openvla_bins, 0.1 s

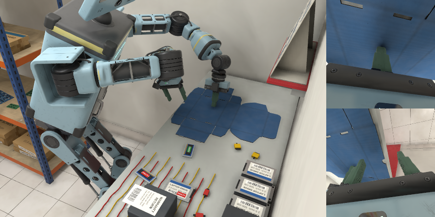R 67 -51 1399, 37 77 52, -83 3 56, 76. L 251 -22 1418, -10 94 33, 89 23 -40, 0. Base. Camera 806, -1 -82 -57

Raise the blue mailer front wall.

128 128 128 128 128 128 176 126 128 128 128 128 128 1 128 128 128
